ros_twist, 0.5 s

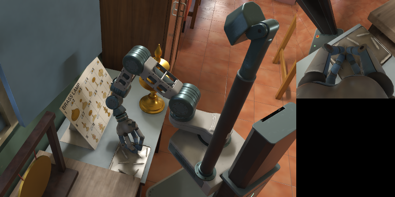R 266 286 39, -72 -6 -70, 43 75 -51, 15, tips 0 -17 157, 16 0 157, 0 17 157, -16 0 157. Base. Camera -376 748 1217, 55 -43 -72, -56 -83 7

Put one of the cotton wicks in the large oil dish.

twist: {linear: {x: -0.001, y: 0.000, z: -0.024}, angular: {x: 0.00, y: 0.00, z: 0.02}}
gripper: {position: 0.015}
thumb: {thumb_x: 0.000, thumb_y: 0.000, thumb_z: 0.000}
index: {index_x: 0.000, index_y: 0.000, index_z: 0.000}
middle: {middle_x: 0.000, middle_y: 0.000, middle_z: 0.000}
ring: {ring_x: 0.000, ring_y: 0.000, ring_z: 0.000}
cmd_vel: {linear: {x: 0.000, y: 0.000}, angular: {z: 0.000}}
